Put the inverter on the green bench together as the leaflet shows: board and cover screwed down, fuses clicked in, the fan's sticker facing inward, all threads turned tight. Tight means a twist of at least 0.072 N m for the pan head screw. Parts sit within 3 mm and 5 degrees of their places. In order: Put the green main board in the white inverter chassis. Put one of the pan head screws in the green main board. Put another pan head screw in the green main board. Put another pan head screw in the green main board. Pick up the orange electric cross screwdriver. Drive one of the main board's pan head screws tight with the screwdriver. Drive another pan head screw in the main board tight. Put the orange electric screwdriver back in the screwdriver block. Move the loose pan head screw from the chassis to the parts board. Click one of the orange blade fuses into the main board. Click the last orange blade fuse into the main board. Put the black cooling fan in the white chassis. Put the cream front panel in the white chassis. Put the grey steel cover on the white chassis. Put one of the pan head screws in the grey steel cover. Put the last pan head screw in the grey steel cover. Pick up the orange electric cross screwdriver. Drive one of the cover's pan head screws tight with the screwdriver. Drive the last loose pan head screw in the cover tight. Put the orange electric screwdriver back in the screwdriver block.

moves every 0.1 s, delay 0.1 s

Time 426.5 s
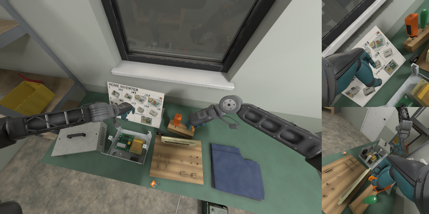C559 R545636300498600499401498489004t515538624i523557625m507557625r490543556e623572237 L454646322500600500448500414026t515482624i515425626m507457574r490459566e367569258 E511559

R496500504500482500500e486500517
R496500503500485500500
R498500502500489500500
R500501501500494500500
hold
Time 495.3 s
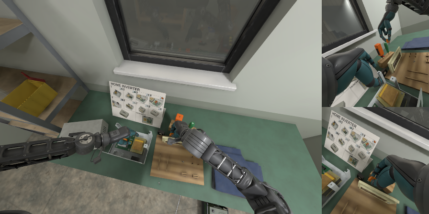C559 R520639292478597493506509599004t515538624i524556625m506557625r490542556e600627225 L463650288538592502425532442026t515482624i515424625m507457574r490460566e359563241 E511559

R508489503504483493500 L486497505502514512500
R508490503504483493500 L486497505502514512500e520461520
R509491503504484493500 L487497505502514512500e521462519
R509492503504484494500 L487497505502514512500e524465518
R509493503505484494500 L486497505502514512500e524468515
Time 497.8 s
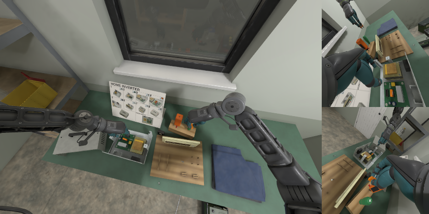C559 R544630301499600502400499500004t515538624i524557625m506557625r490542556e615607231 L449647293500600500401500485026t515482624i515424625m507457574r490460566e378530257 E511559

R509500503501481500500
R510500503501482500500
R508500503500484499500
R506500503500488499500
R504500502500492500500
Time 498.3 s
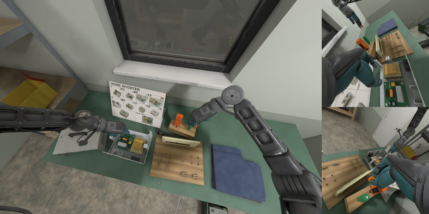C559 R549630302499600503406500467004t515538624i523556625m506557625r490543556e611605237 L449646293500600500401500485026t515482624i515424625m507457574r490460566e378530257 E511559

R502500500
hold
hold
hold
B500500503
B500500510
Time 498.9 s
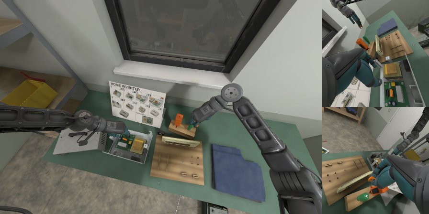C559 R550630303499600503408500460004t515538624i523556625m506557625r490543556e611604239 L449646293500600500401500485026t515482624i515424625m507457574r490460566e378530257 E511559

B500500521
B500500532
B500500542
B500500550
B500500558
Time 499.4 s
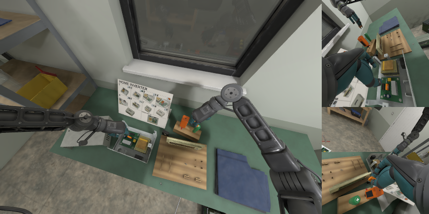C560 R545637305499600503409500459004t515538624i523556625m506557625r490543556e607611242 L444653293500600500401500483026t515482624i515424625m507457574r490460566e374537256 E511559

B500500566
B500500572
B500500576
B500500579
B500500581
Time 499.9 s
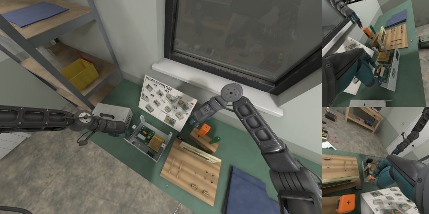C559 R543638305499600503409500458004t515538624i523556625m506557625r490543556e606612243 L442654292500600500402500482026t515482624i515424625m507457574r490460566e373538254 E511559

B500500581
B500500580
B500500578
B500500574
B500500568
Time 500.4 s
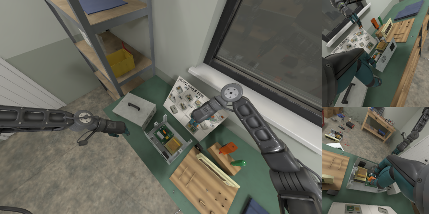C560 R546633303499600503409500459004t515538624i523556625m506557625r490543556e607607240 L445649292500600500401500483026t515482624i515424625m507457574r490460566e374533255 E511559

Rt502520492i498488495 B500500561
B500500554
B500500546
B500500536
B500500526
